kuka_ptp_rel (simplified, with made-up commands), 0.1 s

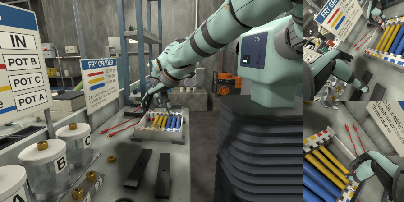R joints 88 37 -94 88 99 -79 105, 488 -61 983, -37 5 -93, 92 -14 -38, 21, tips 13 22 105, 18 56 106, 4 56 105. L joints 90 72 -100 117 -131 43 -138, 472 187 1045, 0 -1 -100, -88 48 0, 81, tips 13 10 103, 18 -89 104, 3 -90 105. Torso joints 349. Base. Camera 460 731 1229, 6 -96 -26, -100 -5 -4

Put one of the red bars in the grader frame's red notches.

R: PTP_REL {A1 -0.45, A2 4.09, A3 -0.90, A4 5.47, A5 -4.18, A6 0.57, A7 2.59}
R: GRIP(20.8)
L: PTP_REL {A1 -0.04, A2 0.06, A3 -0.02, A4 -0.04, A5 0.09, A6 -0.11, A7 -0.08}
